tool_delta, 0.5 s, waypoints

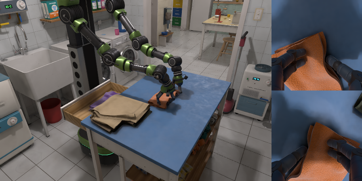R 169 758 1112, -15 99 1, -99 -15 1, 41, tips 0 -29 144, 12 29 146, -12 30 146. L 267 758 1246, -6 99 16, 37 17 -91, 41, tips 0 28 144, 12 -30 146, -12 -30 146. Base. Camera 1638, -2 51 86, 100 3 0

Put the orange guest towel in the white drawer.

R500509504495500500495t500505500i500495500m500496500 L500491505506499500475t500484495i500514497m500514497 B500500500
